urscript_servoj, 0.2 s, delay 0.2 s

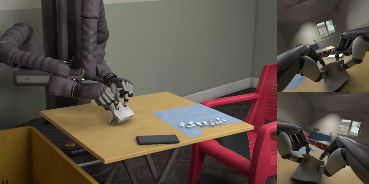R joints 8 92 66 68 -23 18 -50, 644 314 69, -10 70 -70, 44 66 61, 5, tips 16 20 140, 16 44 142, 7 37 67, -9 36 59, -23 35 53. L joints -19 48 -25 127 38 -72 14, 592 343 65, 66 21 -72, -44 -66 -61, 0, tips 17 -29 140, 15 -51 142, 7 -37 67, -9 -36 59, -23 -34 53. Torso joints 231. Camera 2419 403 613, -97 0 -26, 0 100 1
servoj([0.1316, 1.6129, 1.1551, 1.1828, -0.4050, 0.3127, -0.8753]) # right
rq_move(244) # right
set_thumb([0.016, 0.020, 0.140]) # right
set_index([0.016, 0.044, 0.142]) # right
set_middle([0.007, 0.037, 0.067]) # right
set_ring([-0.009, 0.036, 0.059]) # right
set_little([-0.023, 0.035, 0.053]) # right
servoj([-0.3280, 0.8434, -0.4388, 2.2083, 0.6713, -1.2628, 0.2468]) # left
rq_move(255) # left
set_thumb([0.017, -0.029, 0.140]) # left
set_index([0.015, -0.051, 0.142]) # left
set_middle([0.007, -0.037, 0.067]) # left
set_ring([-0.009, -0.036, 0.059]) # left
set_little([-0.023, -0.034, 0.053]) # left
set_torso([0.231])

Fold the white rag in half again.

servoj([0.1825, 1.8414, 1.4635, 1.1015, -0.4822, 0.4047, -1.1683]) # right
rq_move(255) # right
set_thumb([0.016, 0.029, 0.138]) # right
set_index([0.017, 0.034, 0.138]) # right
servoj([-0.3265, 0.9620, -0.4827, 2.1513, 0.6680, -1.4983, 0.2457]) # left
set_thumb([0.015, -0.036, 0.138]) # left
set_index([0.016, -0.041, 0.138]) # left
set_middle([0.007, -0.037, 0.066]) # left
